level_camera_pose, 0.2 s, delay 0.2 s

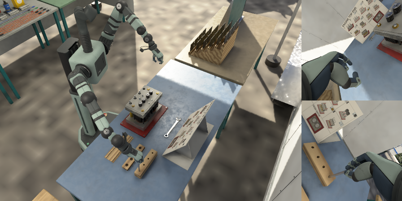R -90 1250 679, 3 100 -1, 95 -3 -30, 1, tips 13 31 104, 19 43 104, 5 46 105, -8 34 53. L 38 1146 1435, 0 100 0, -82 0 57, 14, tips 14 -21 90, 14 -59 91, 5 -36 62, -8 -34 56. Base. Camera 1428, -1 74 68, 100 1 0
R478813420503600499595497470001t500500500i500500500m500500500r500500500 L509787609500600500418500557014t500500500i500500500m500500500r500500500 B500500500

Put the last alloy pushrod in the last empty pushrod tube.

R478806420503600499595497470000t500505498i499498499m500495498r500500498 Li500501500
